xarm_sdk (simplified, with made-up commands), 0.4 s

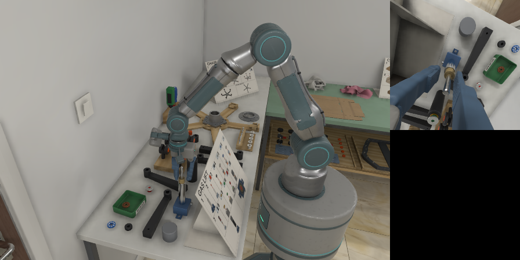R 506 -15 180, 1 -1 -100, 99 -16 1, 32. Base. Camera 446 853 908, 0 -86 -52, -100 -1 1
arm.set_servo_cartesian([506.0, -14.8, 179.9, 179.3, 0.3, 80.7])
arm.set_gripper_position(304)
base.move(0.0, 0.0, 0.0)

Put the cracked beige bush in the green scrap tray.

arm.set_servo_cartesian([504.2, -14.1, 165.0, 179.1, 0.3, 80.7])
base.move(-0.2, 0.0, 0.0)
